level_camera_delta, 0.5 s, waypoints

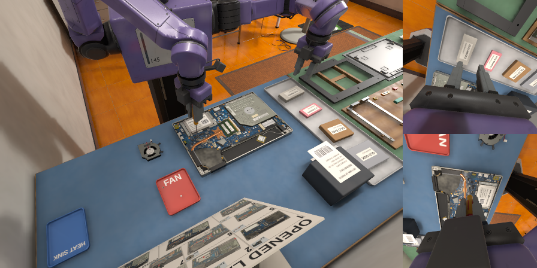R -38 453 433, 0 100 0, -71 0 70, 16. L 345 468 636, 0 100 0, 64 0 -77, 34. Base. Camera 1390, -3 78 62, 100 4 0

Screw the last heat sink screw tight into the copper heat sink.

R498500500500339500484 L500500500 B500500500
